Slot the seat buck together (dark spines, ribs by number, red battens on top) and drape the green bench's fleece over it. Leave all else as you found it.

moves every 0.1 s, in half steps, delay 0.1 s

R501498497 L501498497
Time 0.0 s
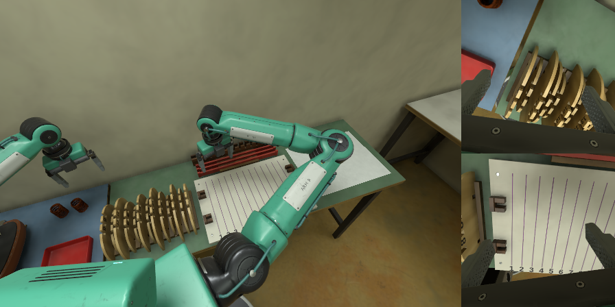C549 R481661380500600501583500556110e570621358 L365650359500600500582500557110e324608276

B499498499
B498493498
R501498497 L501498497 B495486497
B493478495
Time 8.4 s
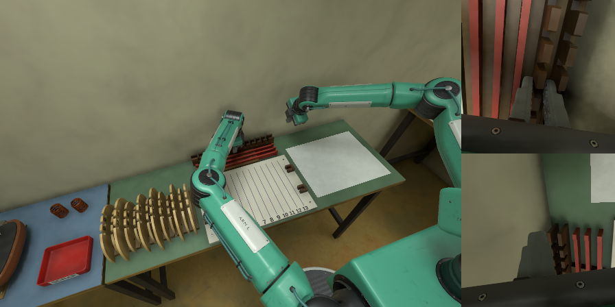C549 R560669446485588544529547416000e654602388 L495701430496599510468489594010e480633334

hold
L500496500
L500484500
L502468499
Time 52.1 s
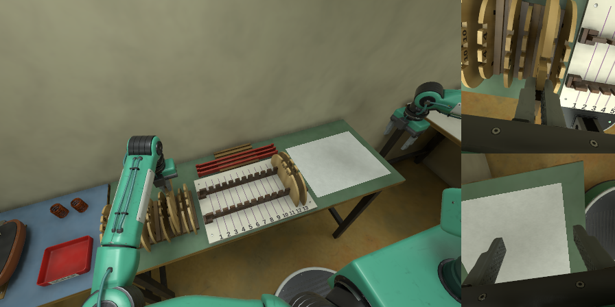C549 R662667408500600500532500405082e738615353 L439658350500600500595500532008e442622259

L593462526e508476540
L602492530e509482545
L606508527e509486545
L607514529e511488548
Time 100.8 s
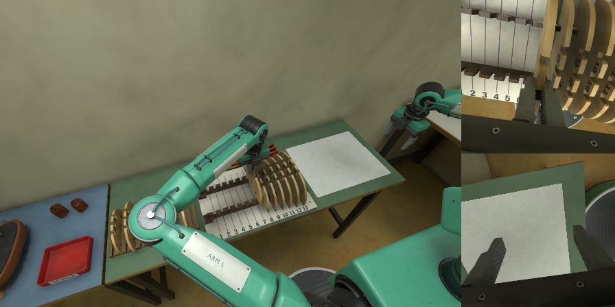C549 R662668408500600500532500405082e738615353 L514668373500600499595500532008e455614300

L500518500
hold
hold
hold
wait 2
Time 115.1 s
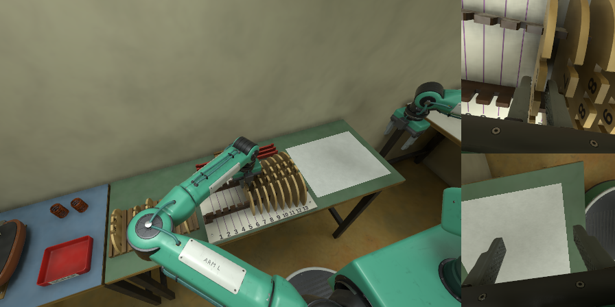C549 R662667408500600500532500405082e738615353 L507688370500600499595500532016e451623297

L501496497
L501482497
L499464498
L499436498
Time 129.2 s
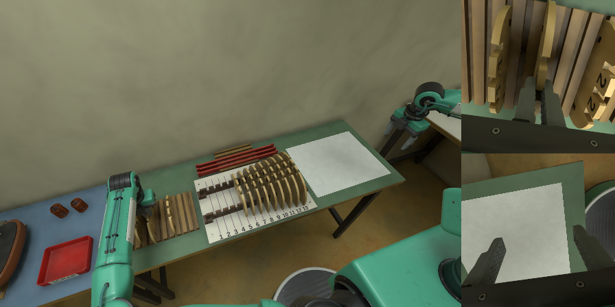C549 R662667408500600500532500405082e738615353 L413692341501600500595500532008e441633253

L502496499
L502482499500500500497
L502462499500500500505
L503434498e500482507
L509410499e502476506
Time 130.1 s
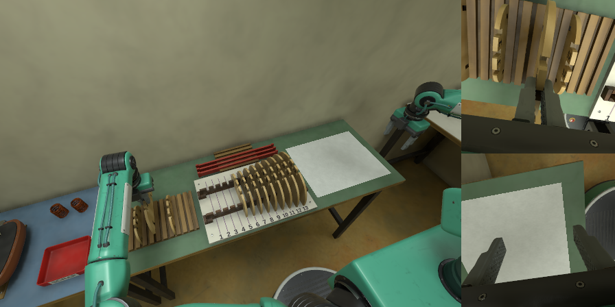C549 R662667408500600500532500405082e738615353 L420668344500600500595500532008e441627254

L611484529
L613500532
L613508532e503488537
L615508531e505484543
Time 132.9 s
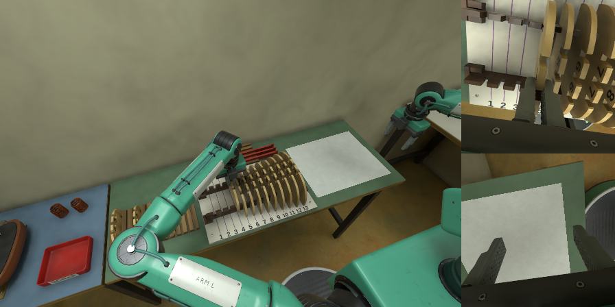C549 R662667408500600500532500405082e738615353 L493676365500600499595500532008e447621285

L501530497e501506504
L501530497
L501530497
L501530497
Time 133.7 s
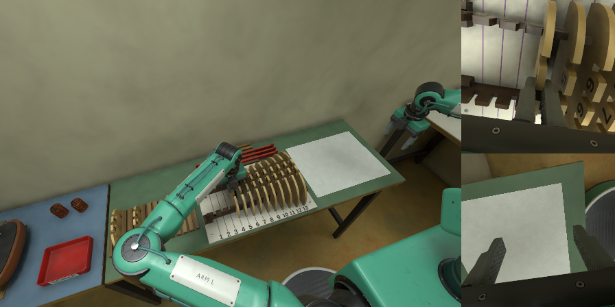C549 R662667408500600500532500405082e738615353 L493689366500600499595500532008e446626286

hold
hold
L499500498500500500510
L499500498500500500508
hold
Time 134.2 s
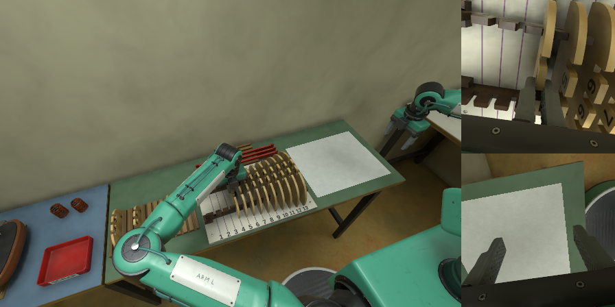C549 R662667408500600500532500405082e738615353 L493690365500600499595500532016e446626286

hold
L501490497
L501476497
L501450497
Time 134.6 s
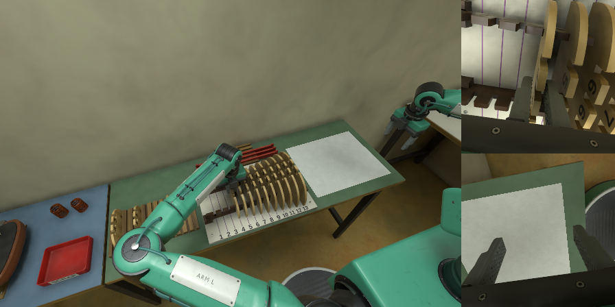C549 R662667408500600500532500405082e738615353 L493690365500600499595500532016e446626286

L499422498e504468499
L489402495e504458492
L474394491
L447410483
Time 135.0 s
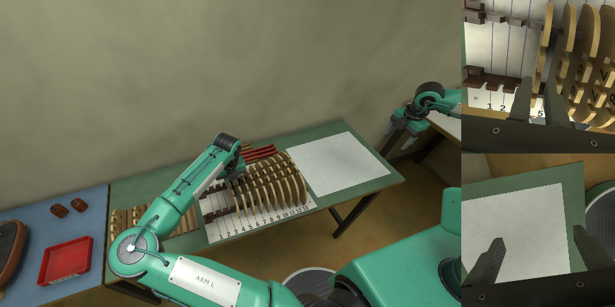C549 R662667408500600500532500405082e738615353 L492675365500600499595500532016e447620285

L417440474
L398474468
L389500464
L389514464e486520440
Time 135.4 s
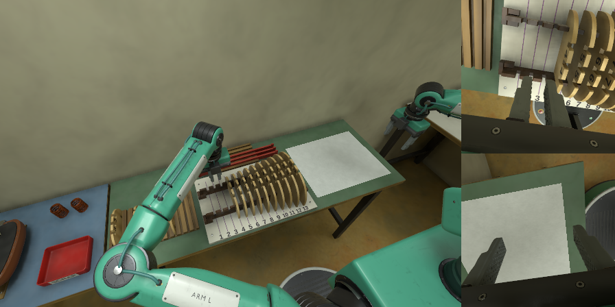C549 R662667408500600500532500405082e738615353 L477662361500600499595500532016e444619275

L390518466e489518445
L392516465e492518452
L392518465e494520458
L390518466e495518465
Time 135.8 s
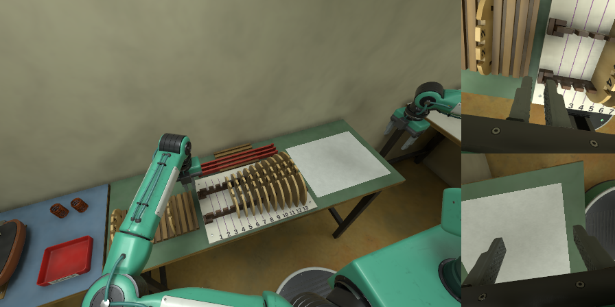C549 R662667408500600500532500405082e738615353 L454665354501600499595500532016e442623263

L390518466e497514471
L390518466e498514472
L392518465501500502500e498512479
L392518465e500506486
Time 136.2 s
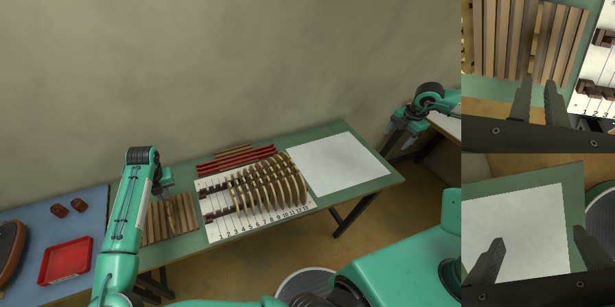C549 R662667408500600500532500405082e738615353 L431670346501600499595500532016e441627255

L390518466
L391516468
L391516468
L394516468
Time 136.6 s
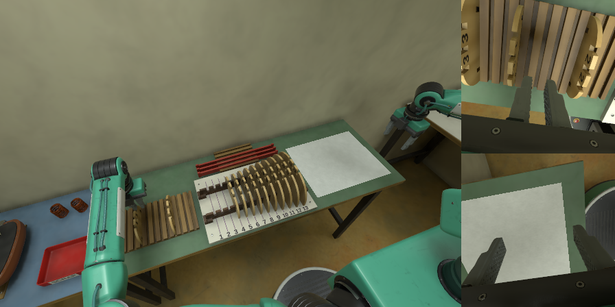C549 R662667408500600500532500405082e738616353 L408674339501600500595499532016e441628253

L398516470
L414516474501500502500
L436518481
L461522488
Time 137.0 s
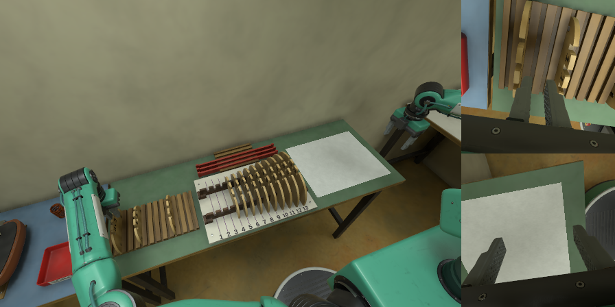C549 R662667408500600500532500405082e738616353 L389677333501600499595499532016e441629257

L482526495e500500514
L496522498
hold
hold
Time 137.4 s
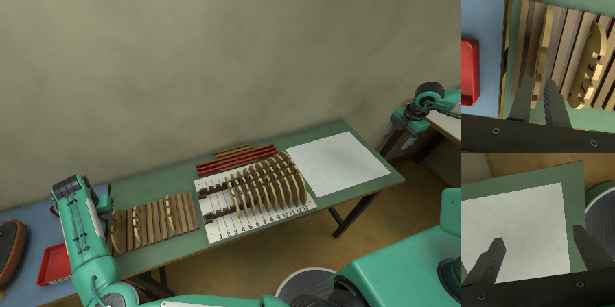C549 R662667408500600500532500405082e738615353 L381683331500600500595500532016e441630259

hold
L503498501
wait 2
L504496499
hold
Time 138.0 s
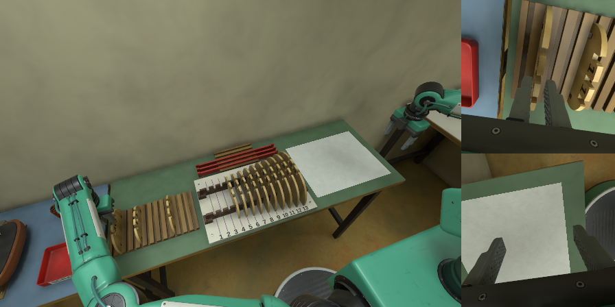C549 R662667408500600500532500405082e738615353 L382684331500600500595500532016e441630259

hold
hold
L502510499
L503522498
L502530496
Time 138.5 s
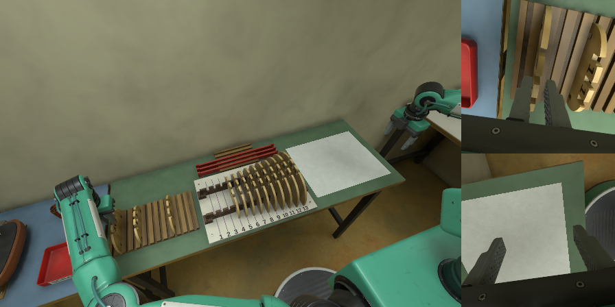C549 R662667408500600500532500405082e738615353 L382685331500600500595500532016e441630259

L501532497
L502530499
L503526498
L503514498
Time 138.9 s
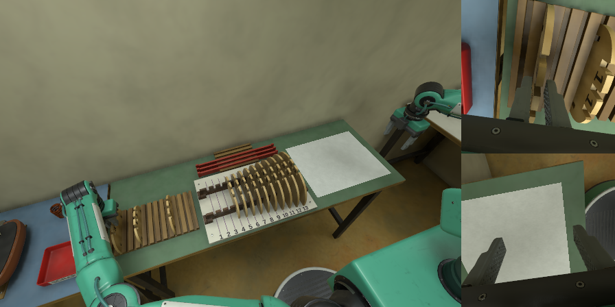C549 R662667408500600500532500405082e738615353 L382692331500600500595500532016e441632259

hold
hold
L502496499500500500491
hold
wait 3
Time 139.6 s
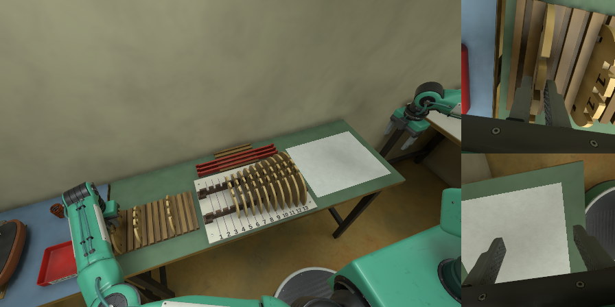C549 R662667408500600500532500405082e738615353 L382693331500600500595500532016e441633259

hold
L502496499
L502484499
L502466499
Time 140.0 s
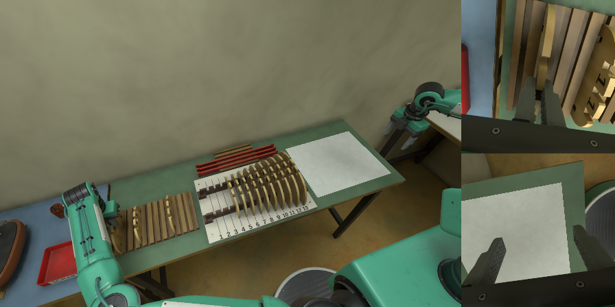C549 R662667408500600500532500405082e738615353 L382693331500600500595500532008e441633259

L503440498
L506416498
L519402504e502468503
L537402509
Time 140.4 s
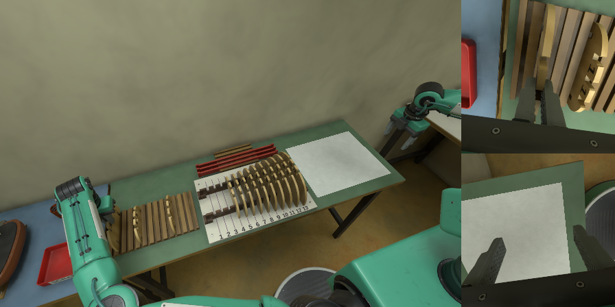C549 R662667408500600500532500405082e738615353 L382682331500600500595500532008e441631259

L563420518
L585446522
L598472527
L605492530
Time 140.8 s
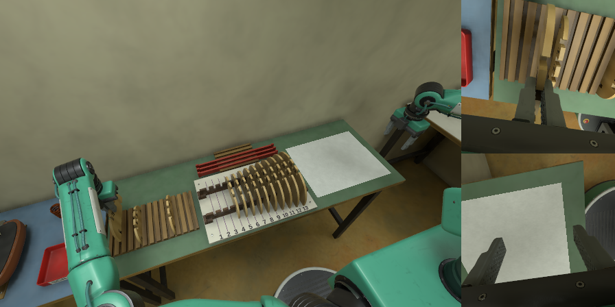C549 R662667408500600500532500405082e738615353 L391667334500600500595500532008e441626256

L608504531e499500496
L610506530e500498500
L607504529e501498504
L608506531e501498512
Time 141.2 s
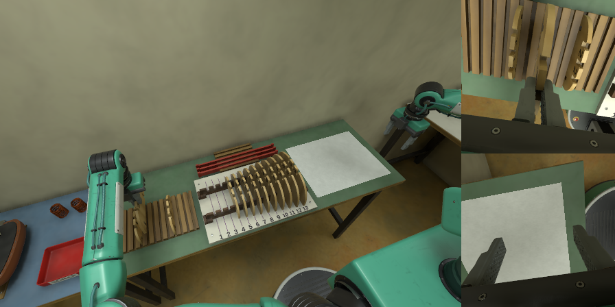C549 R662667408500600500532500405082e738615353 L415666341499600500595501532008e441626253

L608506531e501492523
L608506531e502490528
L608504531
L608506531
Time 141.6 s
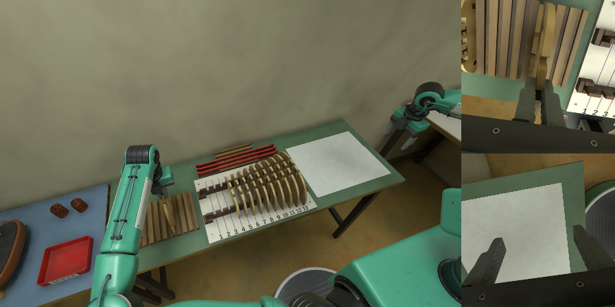C549 R662667408500600500532500405082e738615353 L437667348500600500595501532008e441625256

L607506529
L607504529
L607506529e508484550
L604506529e511478555
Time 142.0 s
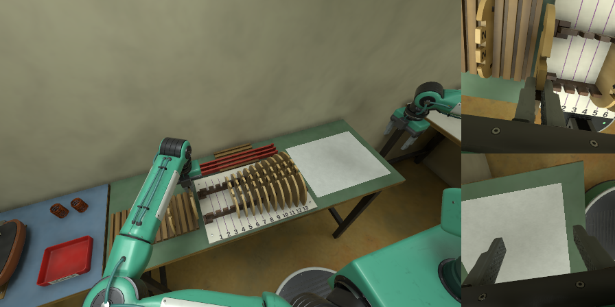C549 R662667408500600500532500405082e738615353 L459669355500600500595500532008e442624264

L600504526
L592504525
L571510519501500497500
L548516513
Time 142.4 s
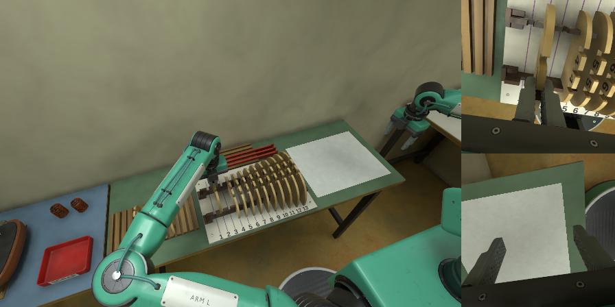C549 R662667408500600500532500405082e738615353 L480670361500600500595501532008e444620275

L525522505
L510524500
L501516497
hold
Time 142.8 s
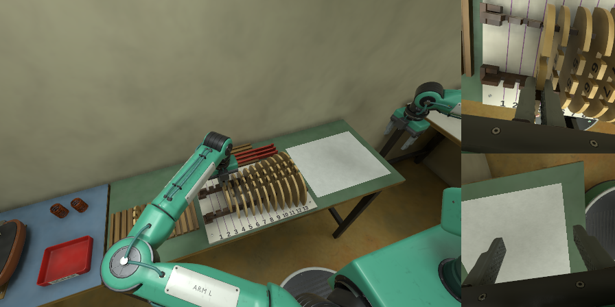C549 R662667408500600500532500405082e738615353 L486675363501600500595499532008e445621280

L501498497
hold
L499500498
L499508498
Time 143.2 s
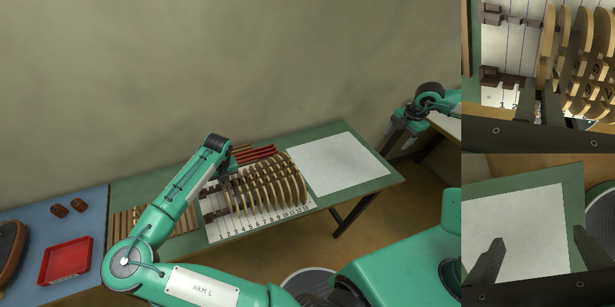C549 R662667408500600500532500405082e738615353 L486675363501600500595499532008e445622280

L499518498498500501500
L499526498
L499530498
L501532497e499506503
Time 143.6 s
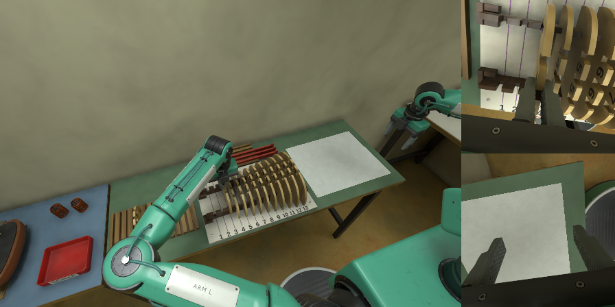C549 R662667408500600500532500405082e738615353 L486679363500600499595500532008e445623280

L501530497
L501530497
L501530497
L501528497
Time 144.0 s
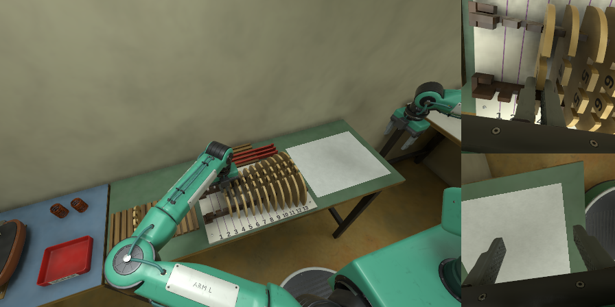C549 R662667408500600500532500405082e738615353 L486685363500600499595500532008e445625280

L501522497
L501514497
hold
hold
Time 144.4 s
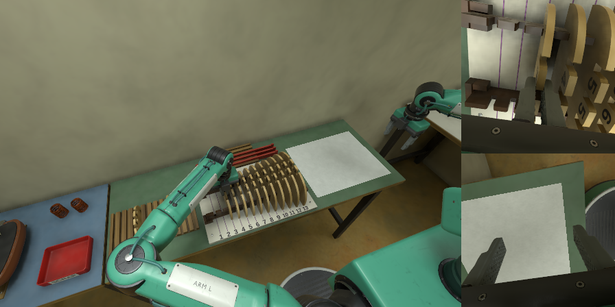C549 R662667408500600500532500405082e738615353 L486691363500600499595500532008e445627281

L500500500500500500508
hold
hold
L501498497
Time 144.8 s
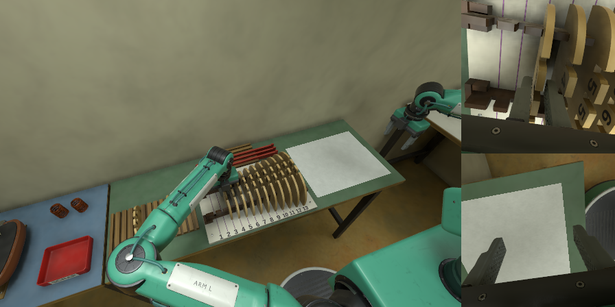C549 R662667408500600500532500405082e738615353 L486691363500600499595500532016e445627281

L501490497
L501478497
L501456497
L501434497e502472496
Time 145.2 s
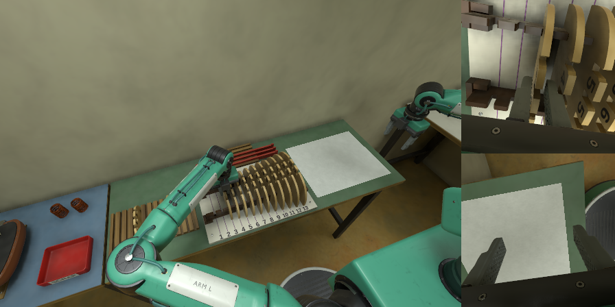C549 R662667408500600500532500405082e738615353 L486689363500600499595500532016e445626281

L493414497
L484402494
L462414487
L432440478
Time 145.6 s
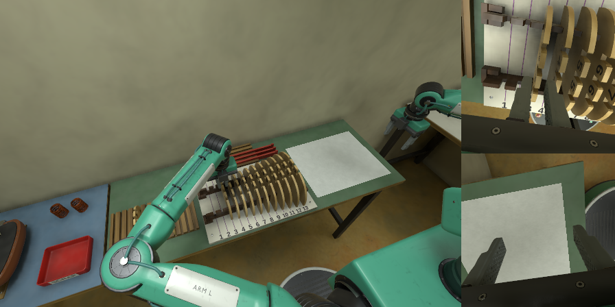C549 R662667408500600500532500405082e738615353 L485673363500600499595500532016e445621279

L410474474
L402504473e487514446
L400526471501500502500e490516449
L403532471
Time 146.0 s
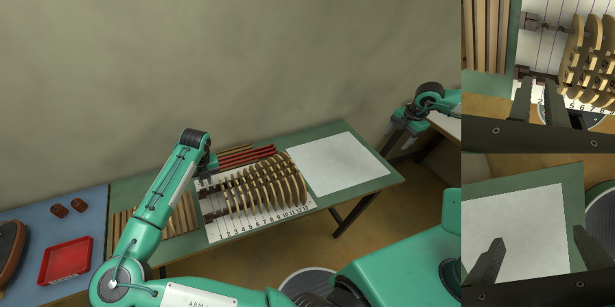C549 R662667408500600500532500405082e738615353 L471665359501600499595500532016e443621270

L403532471
L403532471
L407532474
L414530476
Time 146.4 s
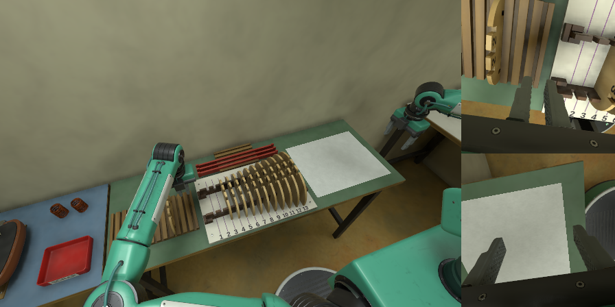C549 R662667408500600500532500405082e738615353 L448673352500600499595500532016e441626260

L429528481
L448528484
L472528490e500502493
L489528495
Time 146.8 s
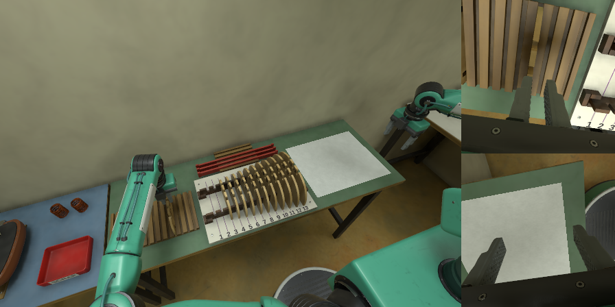C549 R662667408500600500532500405082e738615353 L433680348500600499595500532016e441629256

L498520497
L501510497
L502500499502500499500
hold
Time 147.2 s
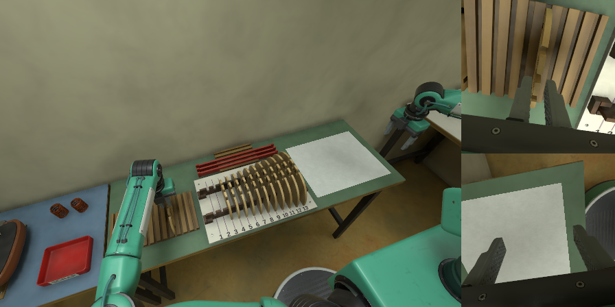C549 R662667408500600500532500405082e738615353 L431684347500600499595500532016e441630255

hold
L502510499
L502522499
L502532499
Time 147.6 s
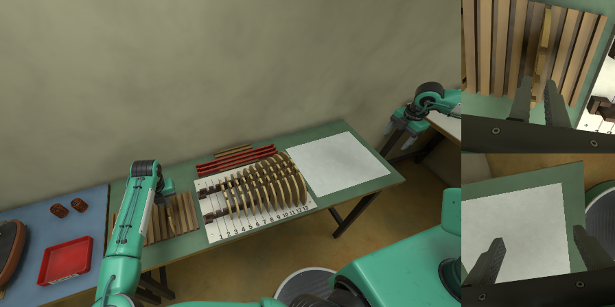C549 R662667408500600500532500405082e738615353 L431685348500600500595500532016e441630255

L502534499
L502530499
L501524497
L501514497
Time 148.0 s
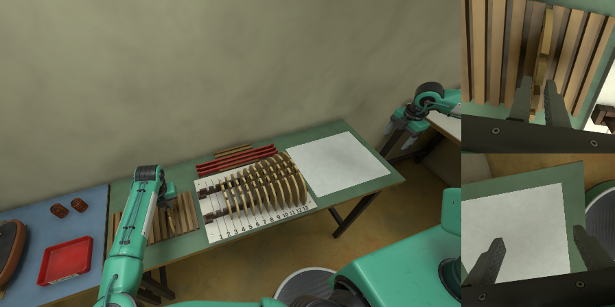C549 R662667408500600500532500405082e738615353 L431692348500600500595500532016e441632255

hold
hold
L502498499500500500491
hold
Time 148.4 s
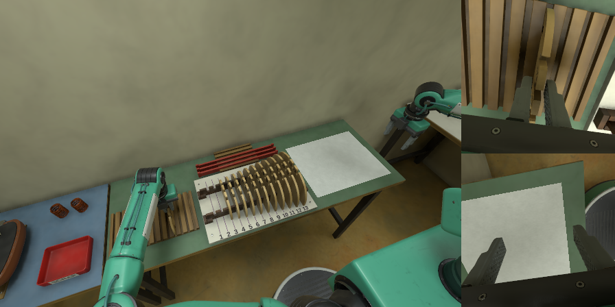C549 R662667408500600500532500405082e738615353 L431694348500600500595500532016e441632255

hold
hold
L502496499
L502484499
L502468499
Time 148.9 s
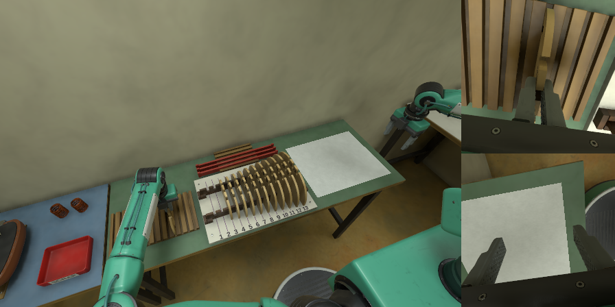C549 R662667408500600500532500405082e738615353 L431694348500600500595500532008e441632255

L502444499
L504422499
L516406502e502474511
L533406506e503470515
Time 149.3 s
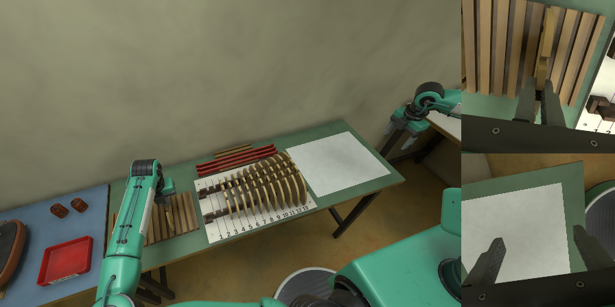C549 R662667408500600500532500405082e738615353 L432682348501600500595499532008e441630255

L559424513e503476522
L583448519e504478527
L596476524
L600496526
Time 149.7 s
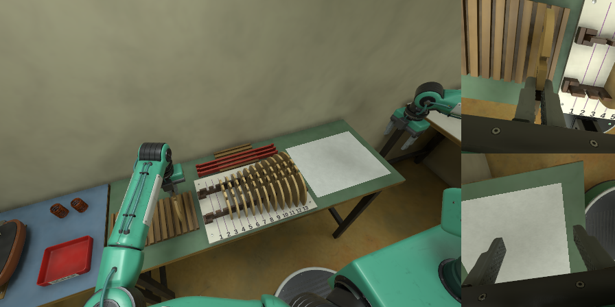C549 R662667408500600500532500405082e738615353 L445668351500600500595500532008e441625258

L602510525
L602512525
L598512523e508486548
L589510521
